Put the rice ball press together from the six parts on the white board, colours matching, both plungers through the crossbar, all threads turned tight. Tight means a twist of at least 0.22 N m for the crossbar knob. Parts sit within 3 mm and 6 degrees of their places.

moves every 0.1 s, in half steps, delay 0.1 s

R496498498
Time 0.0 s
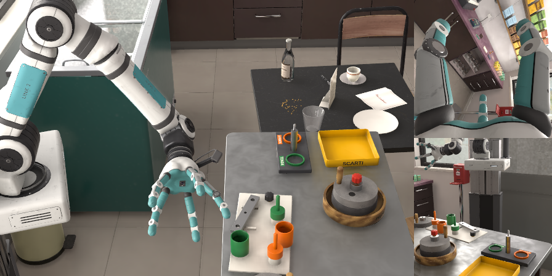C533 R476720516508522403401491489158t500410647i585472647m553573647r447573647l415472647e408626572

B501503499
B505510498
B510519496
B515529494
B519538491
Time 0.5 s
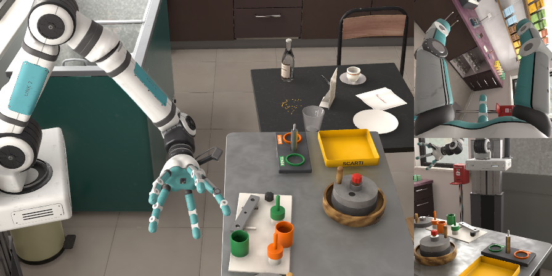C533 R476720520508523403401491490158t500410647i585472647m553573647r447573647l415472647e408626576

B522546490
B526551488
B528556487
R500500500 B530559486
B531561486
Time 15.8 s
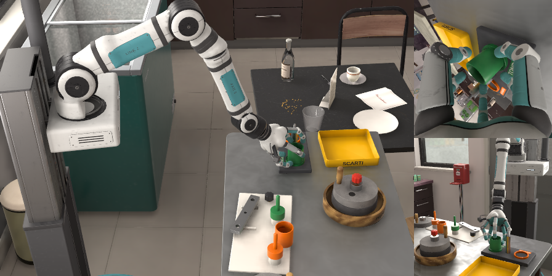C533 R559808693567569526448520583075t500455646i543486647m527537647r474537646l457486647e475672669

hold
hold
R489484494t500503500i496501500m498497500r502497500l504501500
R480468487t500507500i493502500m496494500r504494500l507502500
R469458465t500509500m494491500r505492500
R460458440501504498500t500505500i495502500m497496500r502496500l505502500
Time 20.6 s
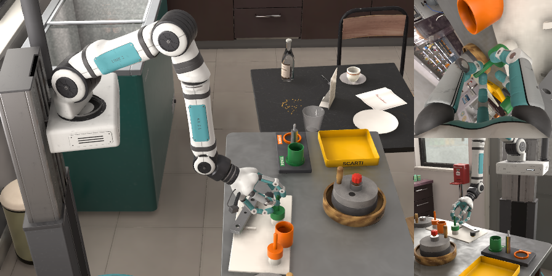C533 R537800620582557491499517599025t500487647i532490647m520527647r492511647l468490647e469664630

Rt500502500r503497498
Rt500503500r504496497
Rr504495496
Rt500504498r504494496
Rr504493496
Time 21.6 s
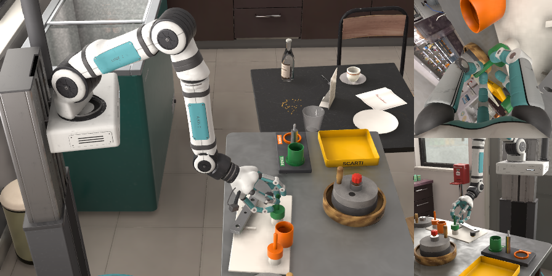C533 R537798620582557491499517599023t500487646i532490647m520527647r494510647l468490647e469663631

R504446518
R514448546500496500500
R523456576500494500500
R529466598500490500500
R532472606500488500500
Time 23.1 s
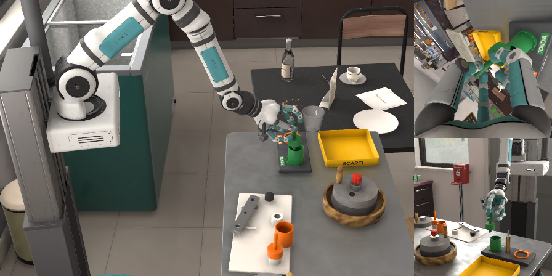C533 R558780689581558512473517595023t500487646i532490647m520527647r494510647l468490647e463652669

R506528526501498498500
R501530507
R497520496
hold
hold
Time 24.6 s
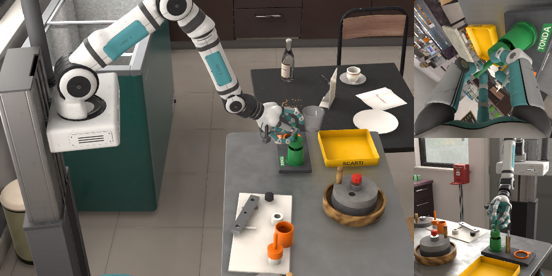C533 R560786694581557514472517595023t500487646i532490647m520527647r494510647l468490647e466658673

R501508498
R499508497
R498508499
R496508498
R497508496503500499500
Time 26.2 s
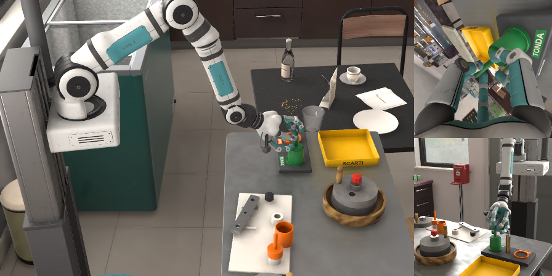C533 R560793694582555516473512595024t500486646i532490647m520527647r494510646l468490647e470665673

Rt500487500r495506500
Rt500493502r495506500
Rt500497502r494507500
hold
hold
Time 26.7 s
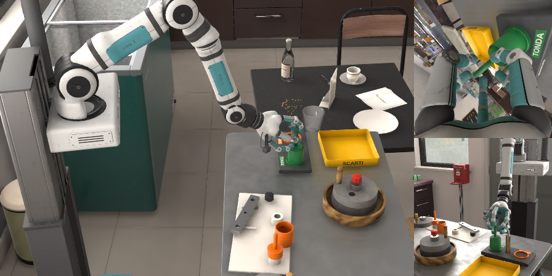C533 R560793694582555516473512595043t500471646i532490647m520527647r486520646l468490647e470665673

Rr499501500
hold
hold
R485490494t500494500i501500500r497504500
R470480484t500491500i504499500m503503500r494507500l496499500
R457474458500502500500t500488500i507498500m505506500r493510500l493498500
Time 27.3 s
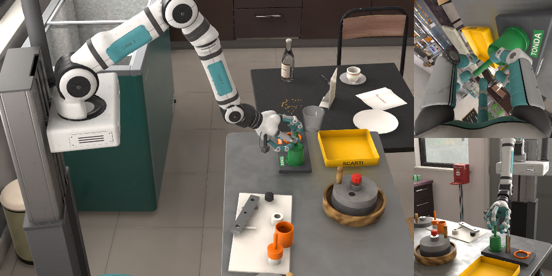C533 R558792693582555516472512595048t500468646i532490647m520527647r482525646l468490647e470664673

R449478430499504502500t500489500i510497500m506509500r493510500l490497500
R454488409500510504500t500492500i508497500m505507500r495507500l492497500
R461496399498516504500
R467502396497518505500r498502500
R470506395496520507500r499501500
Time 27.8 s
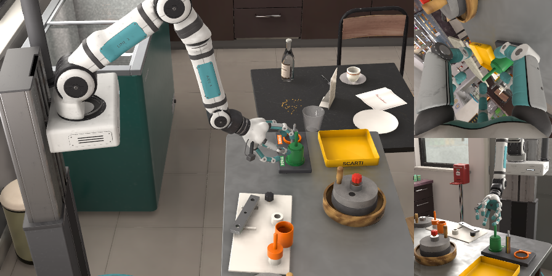C533 R547789672581557509480513597073t500455646i542486647m526536647r474536646l458486647e467656664

R474508393496522507500
R474510393496522507500
R476510394497522505500
R475510395497522505500
R475510395496520507500
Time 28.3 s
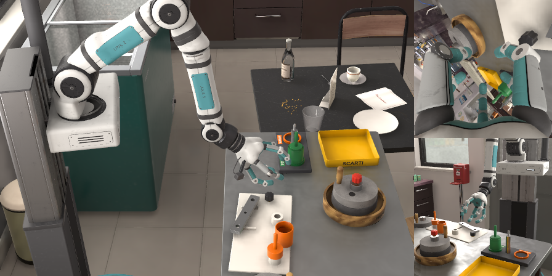C533 R540792644578562492498515599074t500455646i543486647m527536647r473536646l457486647e467654651

R475510395494520506500
R475508395494522506500
R475510395496522507500
R477508399497518505500
R477508408498512504500
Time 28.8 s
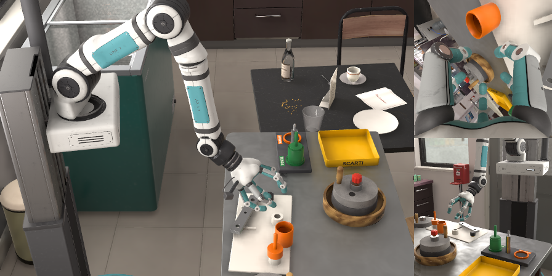C533 R534795615571566476516519597074t500455646i543486647m527536647r473536646l457486647e465655638

R481506430498508504500
R488504455
R495500479
hold
R497498501
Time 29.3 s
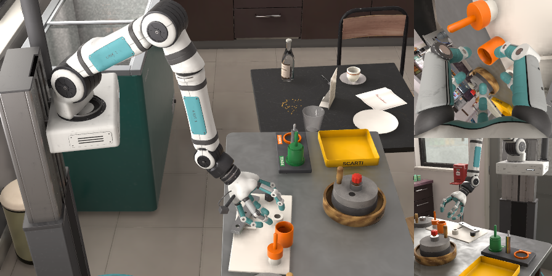C533 R531797602568567472520520596074t500455646i543486647m527536647r473536646l457486647e464656628

hold
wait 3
R498498504
hold
hold
hold
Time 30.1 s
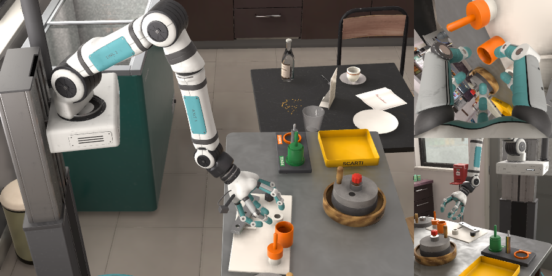C533 R531797602568567472520520596074t500455646i543486647m527536647r473536646l457486647e464656628

R504508497
R510520494
R515534492
R519540490
R521542491
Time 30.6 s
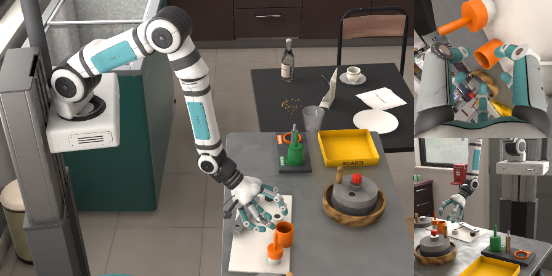C533 R534802601568567472520520596074t500455646i543486647m527536647r473536646l457486647e466660628

R521540491
R515532492
R510522494
R504510497
hold
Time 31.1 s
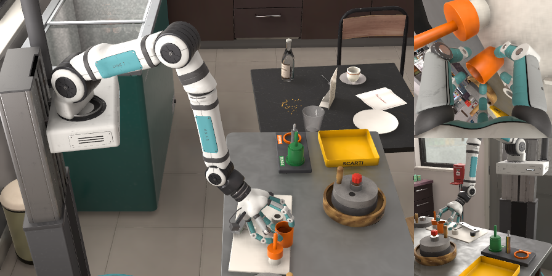C533 R539811599568567472520520596074t500455646i543486647m527536647r473536646l457486647e471670626

hold
Rt500511500r506492500
Rt500512500r506491500
Rt500510500r507491500
Rr504495500
Rt500504500r504495500
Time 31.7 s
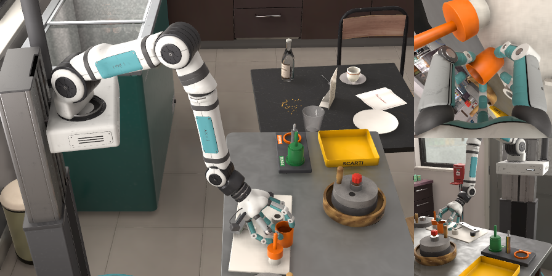C533 R539811599568567472520520596062t500465647i543486647m527536647r478530647l457486647e471671626

Rt500505500r505492499
Rt500507499r507490498
Rt500508498r508488496
Rt500510496r508487494
Rt500511495
hold
R498500499
R498496499
R500484504
R501466512
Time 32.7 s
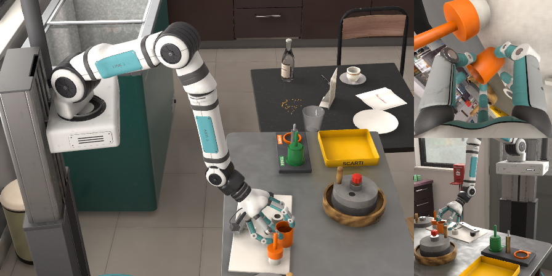C533 R539811599568567472520520596059t500467647i543486647m527536647r481529648l457486647e471670625

R507450538
R510444567
R514448587
R515454594
R515458599
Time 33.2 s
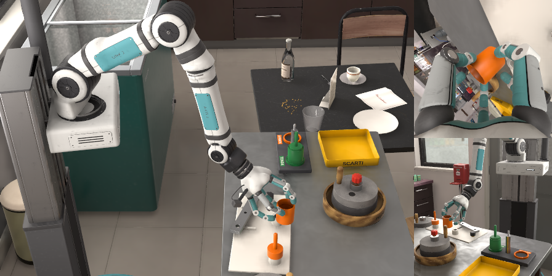C533 R541799614568567472520520596059t500467647i543486647m527536647r482530648l457486647e469660636

R517460600
R517462600
R515464599
R515466599
R517466600
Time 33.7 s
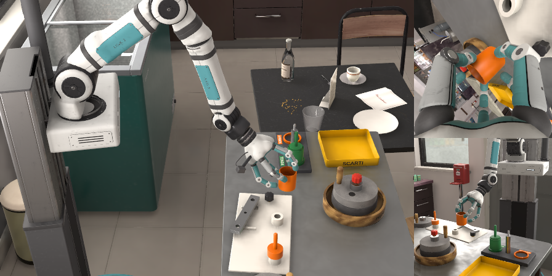C533 R546789641568567472520520596059t500467647i543486647m527536647r482530648l457486647e465653655

R517464600
R517464600
R518464598501500498500
R516466597
R516466597
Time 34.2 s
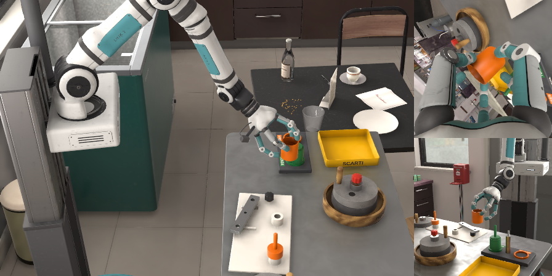C533 R550780668569567471520520596059t500467647i543486647m527536647r482530648l457486647e460649671

R517464600
R517464600
R516464597
R516468597
R517474600
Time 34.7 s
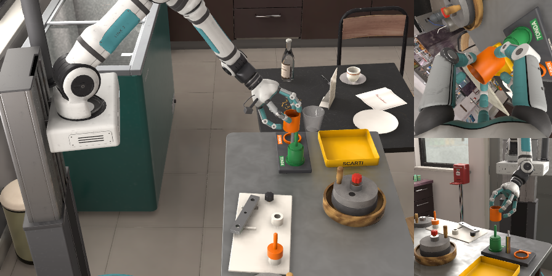C533 R555771695569567471520520596059t500467647i543486647m527536647r482530647l457486647e456649683

R517490600
R516510597
R513540585
R510564569
R507584549
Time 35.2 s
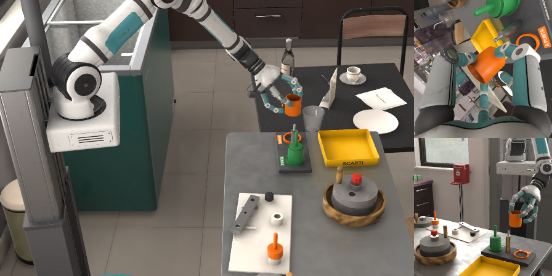C533 R559775721569567471520520596059t500467647i543486647m527536647r482530648l457486647e456659696

R504594534
R502596517
R498588508
R497566501
R498542499
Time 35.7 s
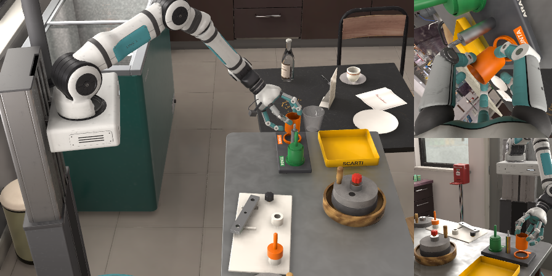C533 R561799728569567471520520596059t500467647i543486647m527536647r482530647l457486647e462680704

R499518497
hold
hold
hold
hold
hold
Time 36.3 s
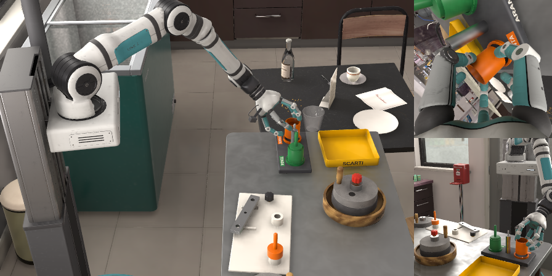C533 R561803728569567472520520596059t500467647i543486647m527536647r482530647l457486647e463685705

R497496496
hold
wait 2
R499500497
R501504498
R501508498
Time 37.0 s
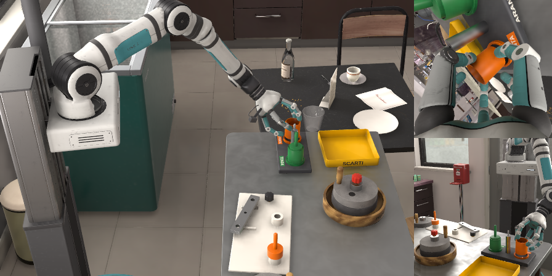C533 R561804728569567472520520596059t500467647i543486647m527536647r482530647l457486647e463685705

R500508500
R498508499
R496508498
R497508496
R499506497
